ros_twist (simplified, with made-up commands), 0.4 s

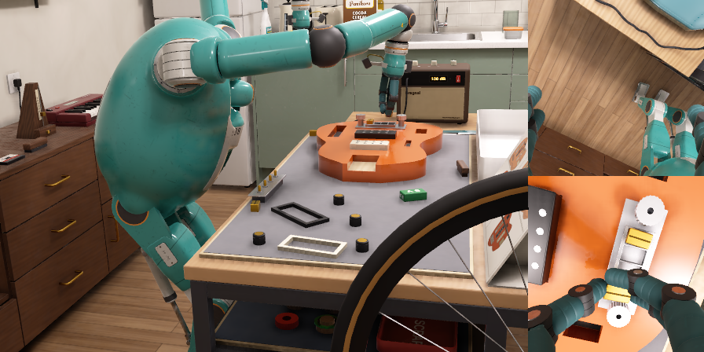R 547 5 963, -13 0 -99, -16 99 2, 8, tips 0 -16 145, 12 -1 142, -12 19 147. L 289 453 1055, 0 0 -100, 34 -94 0, 126, tips 0 75 145, 12 -74 147, -12 -74 147. Base. Camera 468 -1771 1324, -14 95 -29, 99 13 -4

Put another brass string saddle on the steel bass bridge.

right_twist: {linear: {x: 0.009, y: 0.007, z: -0.010}, angular: {x: 0.00, y: 0.00, z: 0.00}}
right_gripper: {position: 0.000}
right_thumb: {thumb_x: 0.000, thumb_y: 0.000, thumb_z: 0.000}
right_index: {index_x: 0.000, index_y: 0.000, index_z: 0.000}
right_middle: {middle_x: 0.000, middle_y: 0.000, middle_z: 0.000}
left_twist: {linear: {x: 0.000, y: 0.000, z: 0.000}, angular: {x: 0.00, y: 0.00, z: 0.00}}
left_gripper: {position: 0.126}
left_thumb: {thumb_x: 0.000, thumb_y: 0.000, thumb_z: 0.000}
left_index: {index_x: 0.000, index_y: 0.000, index_z: 0.000}
left_middle: {middle_x: 0.000, middle_y: 0.000, middle_z: 0.000}
cmd_vel: {linear: {x: 0.000, y: 0.000}, angular: {z: 0.000}}
